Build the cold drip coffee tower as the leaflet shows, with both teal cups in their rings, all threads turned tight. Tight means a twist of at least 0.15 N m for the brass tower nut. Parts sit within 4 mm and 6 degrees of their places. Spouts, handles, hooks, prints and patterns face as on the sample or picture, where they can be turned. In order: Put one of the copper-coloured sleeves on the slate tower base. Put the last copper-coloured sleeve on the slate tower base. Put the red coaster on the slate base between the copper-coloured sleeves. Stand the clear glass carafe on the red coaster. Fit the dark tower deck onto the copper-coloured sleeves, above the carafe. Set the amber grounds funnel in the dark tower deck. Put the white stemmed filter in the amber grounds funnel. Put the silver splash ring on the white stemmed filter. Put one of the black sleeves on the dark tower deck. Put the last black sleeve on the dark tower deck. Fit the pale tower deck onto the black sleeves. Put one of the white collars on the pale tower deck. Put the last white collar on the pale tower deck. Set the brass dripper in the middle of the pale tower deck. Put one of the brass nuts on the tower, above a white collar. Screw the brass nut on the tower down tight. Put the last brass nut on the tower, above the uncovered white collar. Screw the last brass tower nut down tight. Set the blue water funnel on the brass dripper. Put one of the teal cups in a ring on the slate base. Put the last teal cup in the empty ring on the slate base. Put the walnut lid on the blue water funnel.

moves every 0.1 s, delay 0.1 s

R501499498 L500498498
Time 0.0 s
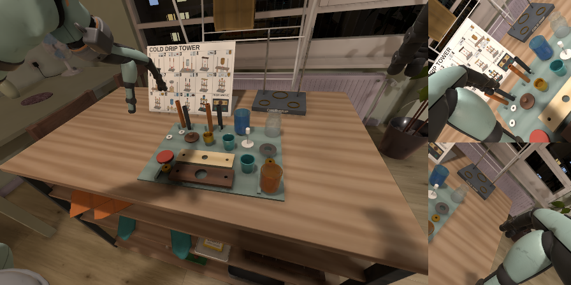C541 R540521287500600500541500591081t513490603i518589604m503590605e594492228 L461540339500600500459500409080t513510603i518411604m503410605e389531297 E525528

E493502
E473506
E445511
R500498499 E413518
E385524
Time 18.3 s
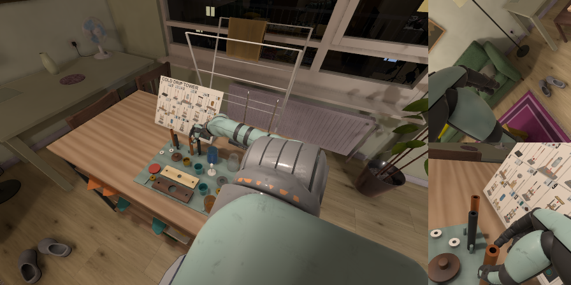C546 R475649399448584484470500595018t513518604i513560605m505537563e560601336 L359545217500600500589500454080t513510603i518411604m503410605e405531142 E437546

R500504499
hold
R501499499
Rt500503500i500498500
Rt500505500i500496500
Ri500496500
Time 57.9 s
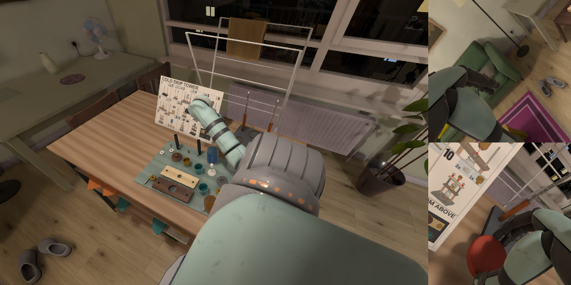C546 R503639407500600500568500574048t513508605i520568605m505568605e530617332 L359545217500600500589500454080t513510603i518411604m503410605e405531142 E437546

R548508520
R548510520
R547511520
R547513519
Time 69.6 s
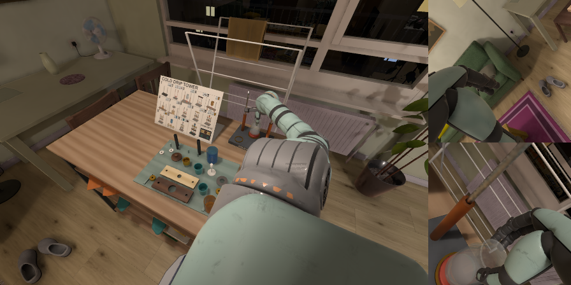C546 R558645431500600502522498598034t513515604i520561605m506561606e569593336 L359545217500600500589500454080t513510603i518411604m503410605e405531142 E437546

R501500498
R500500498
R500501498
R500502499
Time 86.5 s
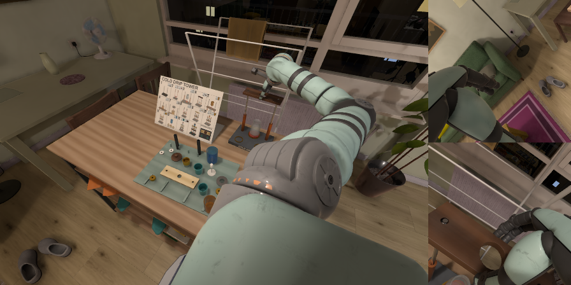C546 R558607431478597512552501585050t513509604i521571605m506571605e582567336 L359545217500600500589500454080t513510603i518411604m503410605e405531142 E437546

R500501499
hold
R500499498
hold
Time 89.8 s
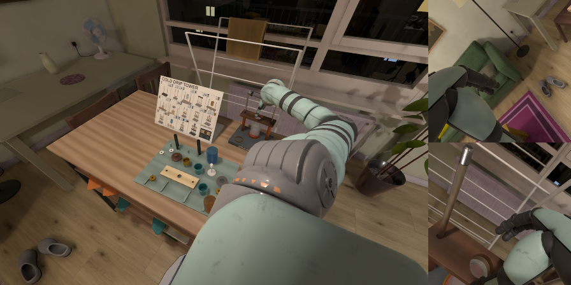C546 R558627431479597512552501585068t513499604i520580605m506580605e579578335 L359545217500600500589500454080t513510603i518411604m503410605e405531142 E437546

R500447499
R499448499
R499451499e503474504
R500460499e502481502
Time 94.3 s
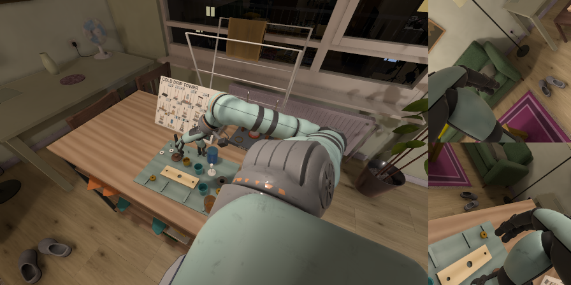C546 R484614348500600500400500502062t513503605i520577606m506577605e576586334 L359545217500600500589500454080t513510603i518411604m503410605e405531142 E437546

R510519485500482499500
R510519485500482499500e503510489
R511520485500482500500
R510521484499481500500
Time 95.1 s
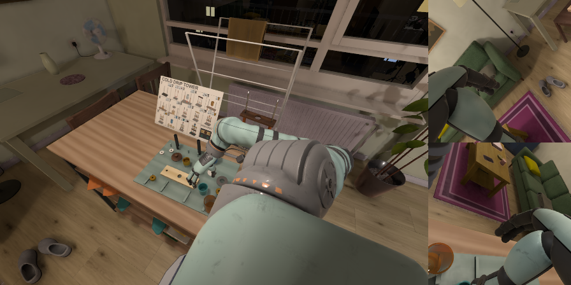C546 R493634334500600500414500449062t513503605i520577606m506577605e579593324 L359545217500600500589500454080t513510603i518411604m503410605e405531143 E437546

R510525485500483500500e497511492
R509525487500485500500e497509494
R507522490500488500500e496508495
R503514495500494499500
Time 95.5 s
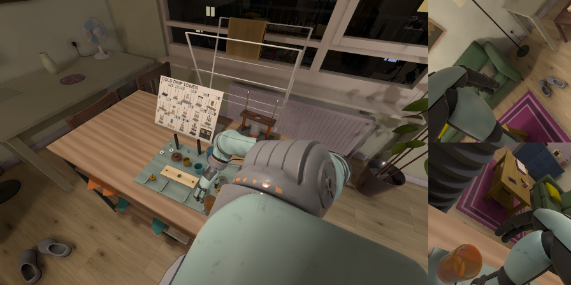C546 R496645328499600500429500429062t513503605i520577606m506577605e578597321 L359545217500600500589500454080t513510603i518411604m503410605e405531143 E437546

R502507498500498499500
R501502499
hold
hold
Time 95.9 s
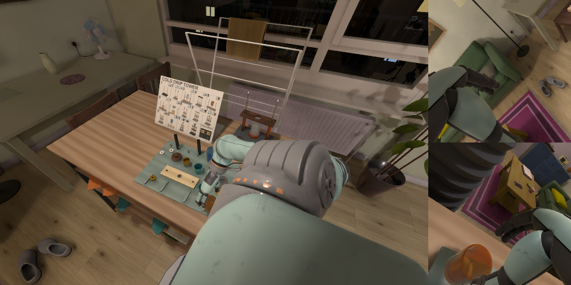C546 R497649327500600500432500427062t513503605i520577606m506577605e577599319 L359545217500600500589500454080t513510603i518411604m503410605e405531143 E437546

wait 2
R501499501
hold
R501499501
hold
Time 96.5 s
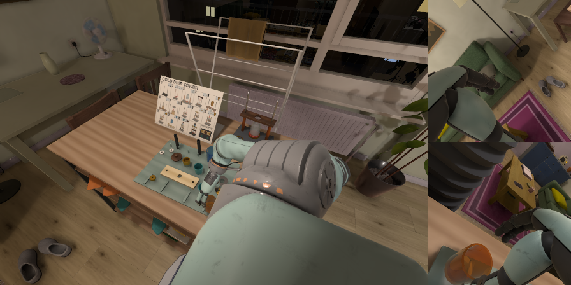C546 R497649328500600500432500427062t513503605i520577606m506577605e577599320 L359545217500600500589500454080t513510603i518411604m503410605e405531143 E437546

hold
R500500499
R500506499
R501512499500499500500
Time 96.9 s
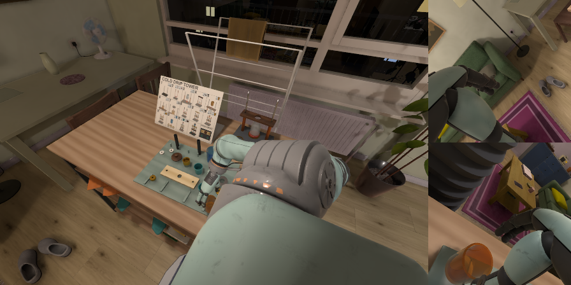C546 R497649328500600500432500427062t513503605i520577606m506577605e577599320 L359545217500600500589500454080t513510603i518411604m503410605e405531143 E437546

R501516499
R501517500
R500512500
R500505500
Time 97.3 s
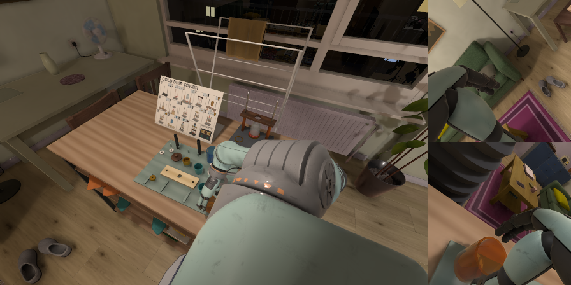C546 R497657328500600500433500426062t513503605i520577606m506577605e576602317 L359545217500600500589500454080t513510603i518411604m503410605e405531143 E437546

R501501500
hold
hold
Rt500502500i500498500m500497500
Rt500504500i500496500m500495500
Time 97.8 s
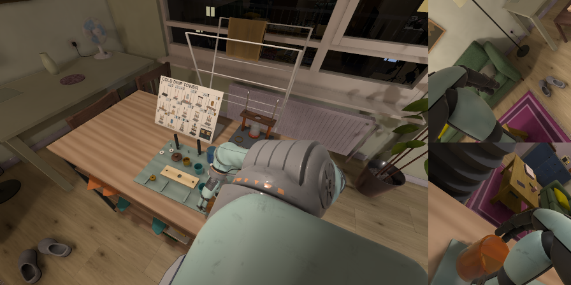C546 R497658328500600500433500426062t513503605i520576606m506577605e575603317 L359545217500600500589500454080t513510603i518411604m503410605e405531143 E437546

Ri500496500m500495500
Rt500504500i500496500m500495500
Rt500504500i500496500m500495500
Ri500496500m500495500
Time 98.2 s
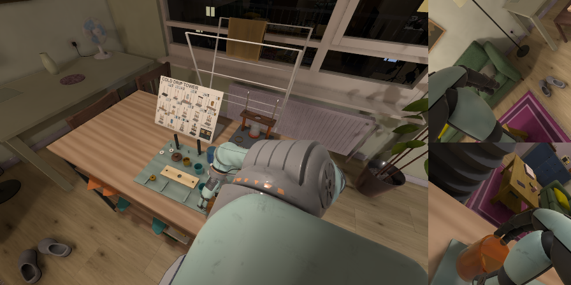C546 R497658328500600500433500426052t513507605i520572605m506570605e575603317 L359545217500600500589500454080t513510603i518411604m503410605e405531143 E437546

Rt500503500i500495500m500495500
Rt500504500i500495500m500495500
Rt500499500i500495500m500500499
Rt500501500i500499500m500499500
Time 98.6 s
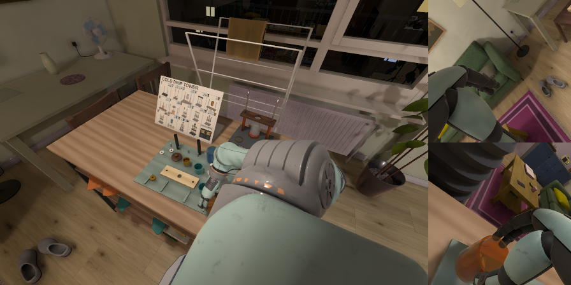C546 R497658328500600500433500426045t513509605i520567606m506566606e575603317 L359545217500600500589500454080t513510603i518411604m503410605e405531143 E437546

Rt500506499i500499499m500497499
Rt501511499i500497499m500495499
Rt501512499i500495500m500494499
Ri499494500m500493499
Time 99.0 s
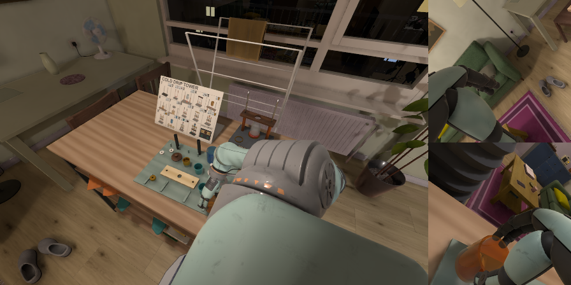C546 R498658328500600500433500426044t513510604i520566605m506566605e575603317 L359545217500600500589500454080t513510603i518411604m503410605e405531143 E437546

Rt500511499
Ri499494499
Rt500512499
R500497500
R500490500e502498500
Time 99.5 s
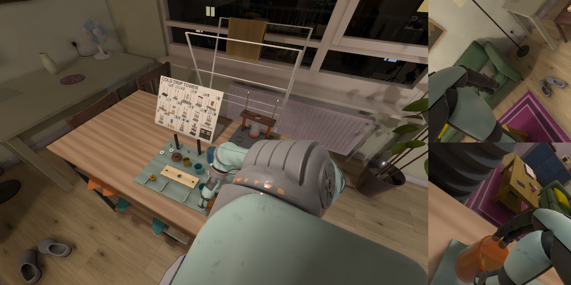C546 R497658328500600500433500426043t513510605i520566605m506565605e575603317 L359545217500600500589500454080t513510603i518411604m503410605e405531143 E437546

R502480503500502500500
R507468511500505500500
R512459520500509500500
R517460528500513500500e517474505
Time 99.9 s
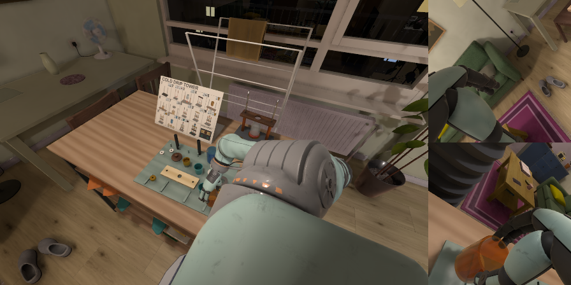C546 R500648331500600500428500430043t513510605i520566605m506565605e578599319 L359545217500600500589500454080t513510603i518411604m503410605e405531143 E437546

R520465535500515500500e516477500
R523471539500517500500
R524475542500518500500
R524478542500518500500
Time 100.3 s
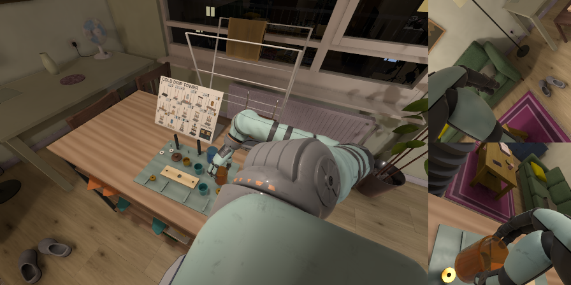C546 R508633347500600500414500449043t513510605i520566605m506565605e585588320 L359545217500600500589500454080t513510603i518411604m503410605e405531143 E437546

R524480542500519500500
R524482543501519500500e504492500
R525484543501519500500
R525487542500519500500
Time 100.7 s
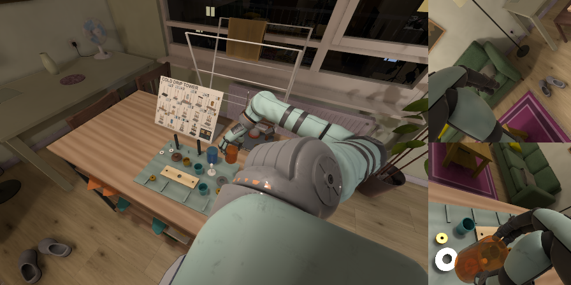C546 R519625365500600500403500475043t513510605i520566605m506565605e588582320 L359545217500600500589500454080t513510603i518411604m503410605e405531142 E437546

R525488542500519499500
R524488542501519499500
R524490543501519500500
R524491543501519500500
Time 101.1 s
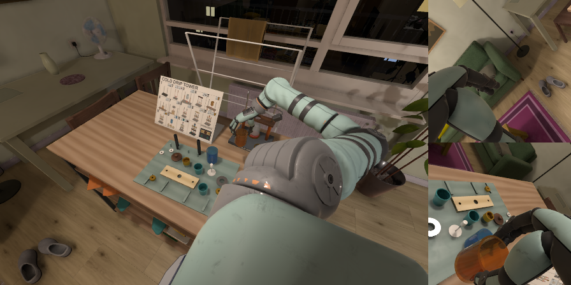C546 R530620384500600499400500503043t513510605i520566605m506565605e588578323 L359545217500600500589500454080t513510603i518411604m503410605e405531142 E437546

R524492542501518499500
R524493542501519499500
R525494542501519499500
R525496542501519499500
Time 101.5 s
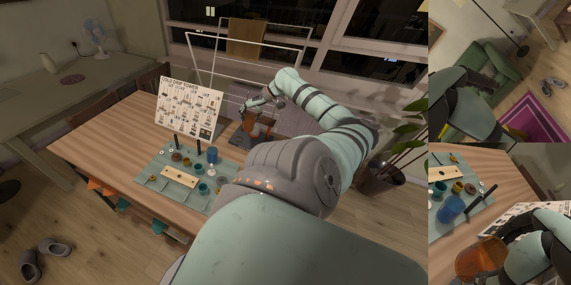C546 R541618403500600499405500531043t513510605i520566605m506565605e585576329 L359545217500600500589500454080t513510603i518411604m503410605e405531142 E437546

R524497542501519499500
R524499542501519499500
R523501541501518499500
R520504534501516499500
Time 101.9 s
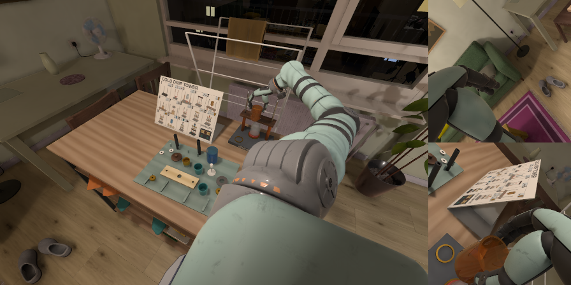C546 R551617421500600499417500556043t513510605i520566605m506565605e578573337 L359545217500600500589500454080t513510603i518411604m503410605e405531142 E437546

R515506525501512499500
R509506515501507499500
R504505506500504499500
hold
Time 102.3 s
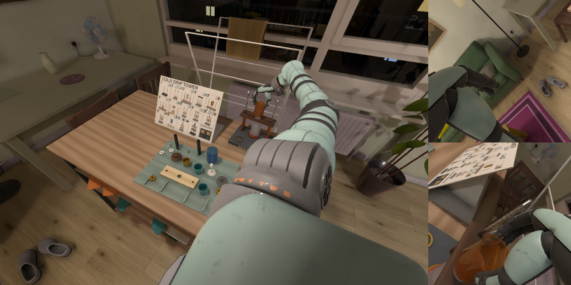C546 R557621431500600499426500568043t513510605i520566605m506565605e570573345 L359545217500600500589500454080t513510603i518411604m503410605e405531142 E437546

R501499499
hold
hold
hold
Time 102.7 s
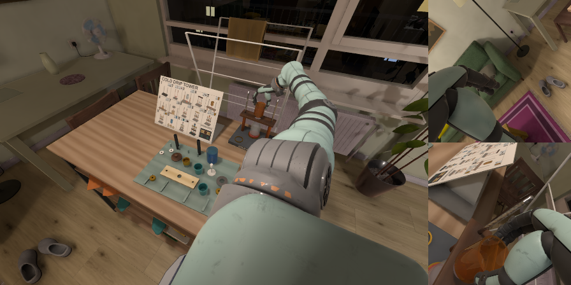C546 R557621431500600499427501568043t513510605i520566605m506565605e569573346 L359545217500600500589500454080t513510603i518411604m503410605e405531142 E437546

hold
hold
R499497498
hold
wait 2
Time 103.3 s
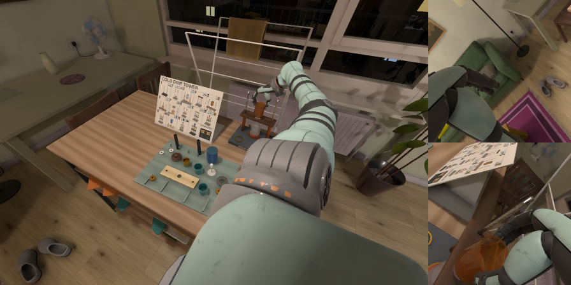C546 R557621431500600499427501568043t513510605i520566605m506565605e569573346 L359545217500600500589500454080t513510603i518411604m503410605e405531142 E437546

R501499498
R502500498
R501501498
R500502499t502512499
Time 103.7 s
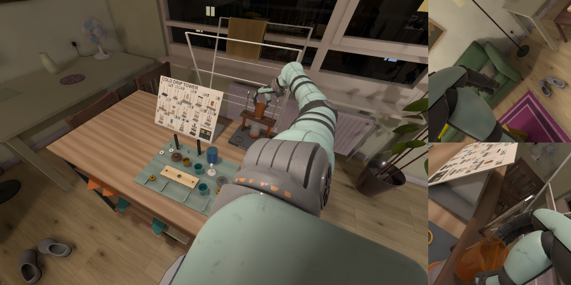C546 R557622431500600499427501568043t513510605i520566605m506565605e569573346 L359545217500600500589500454080t513510603i518411604m503410605e405531142 E437546

R500502499
R500503498
R500503498
R500502499
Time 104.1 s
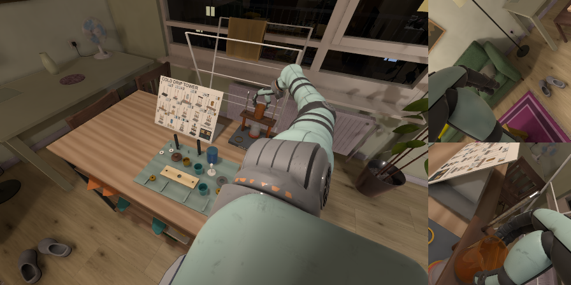C546 R558624431500600499427501568043t514510605i520566605m506565605e569574346 L359545217500600500589500454080t513510603i518411604m503410605e405531142 E437546

R500502499
R500502499
R500501499
Rt499512498
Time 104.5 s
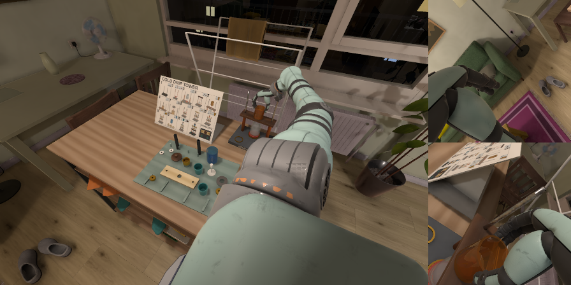C546 R558626431500600499427501568043t514510605i520566605m506565605e568575346 L359545217500600500589500454080t513510603i518411604m503410605e405531142 E437546

hold
hold
Rt500509500i500496500m500495499
R500497499t500503500i500499500m500498500
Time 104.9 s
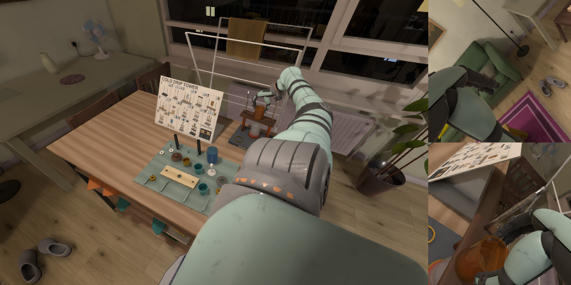C546 R558626431500600499427501568044t513509604i520566605m506565605e568576346 L359545217500600500589500454080t513510603i518411604m503410605e405531142 E437546

Rt501500500i500501500m500501500
R500496498t501499500i500502500m500501500
Rt500498500i500502500m500502500
R500495499t500498500i500502500m500502500
R500489499t500495500i500506500m500507500
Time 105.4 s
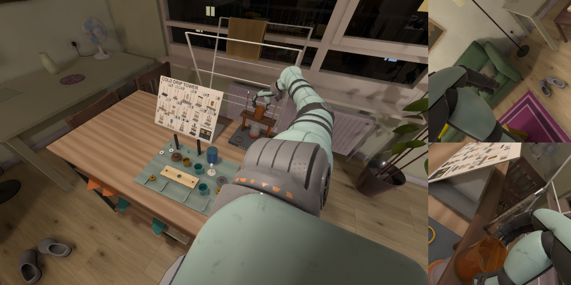C546 R558625431500600499427501568048t513507604i520568605m506567606e568575346 L359545217500600500589500454080t513510603i518411604m503410605e405531142 E437546

R498483497501499500500t500494500i500508500m500510500
R492483490501497500500t500496500i500507500m500508500
R484486481500494500500t499505500i500496500m500495500
R475494471500490500500t499512500i500489500m500488500
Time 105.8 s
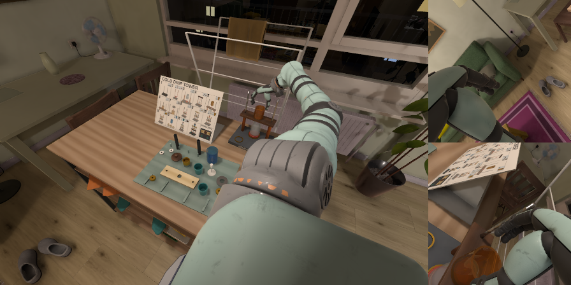C546 R555620429500600500425500566061t513502604i520575605m506576606e572574344 L359545217500600500589500454080t513510603i518411604m503410605e405531142 E437546

R468502464500487501500t500512500i500489500m500488500
R465507462499486501500t500511500i500489500m500492500
R464509462499486501500t500508500i500494500m500494500
R464512463500486501500t500503500i500496500m500495500
